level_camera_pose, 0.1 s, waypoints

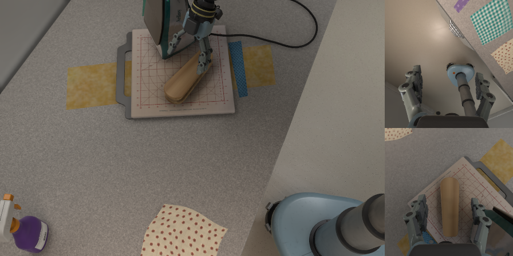R -24 918 636, -30 86 -41, -81 0 59, 90. L 93 832 -193, 0 100 0, -36 0 93, 104. Camera 1054, -1 91 42, 100 1 0
R494729409470586459419500559090 L523708202500600500464500593104

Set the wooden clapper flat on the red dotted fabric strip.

done
